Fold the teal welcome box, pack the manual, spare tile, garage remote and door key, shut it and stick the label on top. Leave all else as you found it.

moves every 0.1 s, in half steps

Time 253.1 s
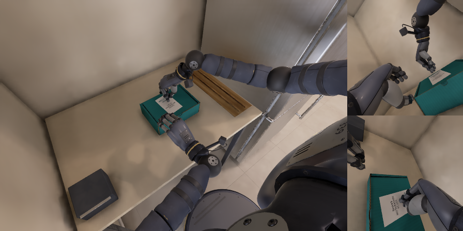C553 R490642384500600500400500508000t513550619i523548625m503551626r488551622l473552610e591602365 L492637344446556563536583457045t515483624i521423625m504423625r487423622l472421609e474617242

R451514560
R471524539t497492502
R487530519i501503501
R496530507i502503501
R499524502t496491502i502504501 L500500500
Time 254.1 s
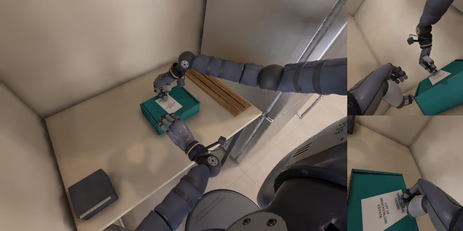C553 R483648392499600501400499508000t514548618i524547625m503550624r488551622l473552610e582599364 L492638344446556563536583457045t515483624i521423625m504423625r487423622l472421609e474617242

R519516481
R517516480
R514518483
hold
hold
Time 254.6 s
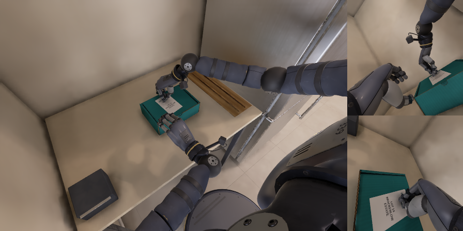C553 R485648389498600501400498508000t514547618i525549625m503549625r488551622l473552610e585601364 L492638344446556563536583457045t515483624i521423625m504423625r487423622l472421609e474617242

hold
Rt495494502
R509498499t495492502i501506501m500503500r499502500l499502500
R511464497t495484503i502512502m500510501r499509500l499508500
R524438497501506498500t495475504i500520503m500515502r500516500l499516500e529488522
R550436495500512500500t499479502i498514501m501514500r500518500l500517500e553494524
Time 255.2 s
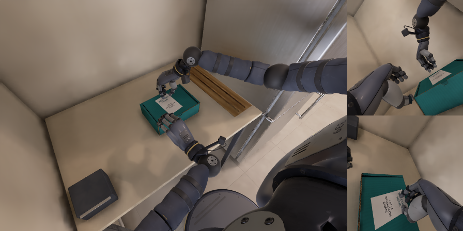C553 R488641389500600500400500510013t510532621i527562628m503559626r487560622l472561610e588600366 L491638344447556563536583457045t515483624i521423625m504423625r487423622l472421609e474617242

R571448494498516499500t502487501i498512499m501512499
R575452495498518499500t502495501i498507499m500509499r500506500l501507499
R573454495500518500500t502499501i498503499
R573454495500518500500t502501501i498500499
R556464495499514497500t502501501
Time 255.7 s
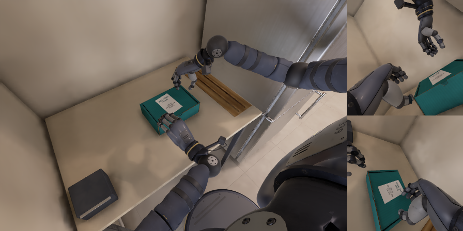C553 R507628387499600500403499526037t512520623i523573627m504572625r487572622l473574609e607601369 L492638344447556563536583457045t515483624i521423625m504423625r487423622l472421609e474617242

R528482499i499500499
Rt501501501
Rt501501501i499500500
R498500499
Rt501500500
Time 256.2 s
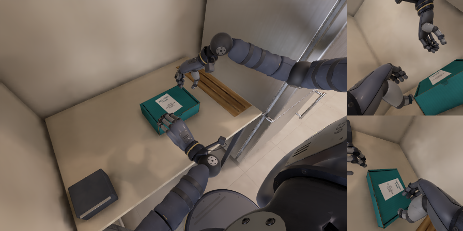C553 R511626387501600500404501529036t514522624i522573626m504572625r487572622l473574609e610600370 L491638344446556563536583457045t515483624i521423625m504423625r487423622l472421609e474617242

Rt501500500i499499499
hold
hold
hold
hold
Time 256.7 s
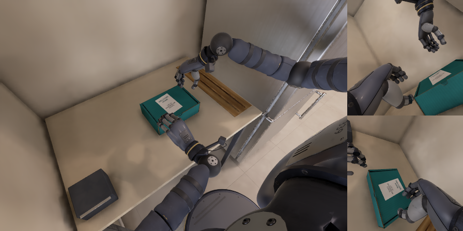C553 R511626386501600500404501528035t515521624i521572625m504572625r487572622l473574609e610600370 L492638344446556563536583457045t515483624i521423625m504423625r487423622l472421609e474617242

hold
hold
hold
hold
hold
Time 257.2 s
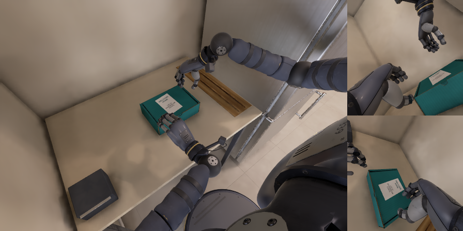C553 R511626386500600500404501528035t515521624i521572625m504572625r487572622l473574609e610600370 L492638344446556563536583457045t515483624i521423625m504423625r487423622l472421609e474617242

done
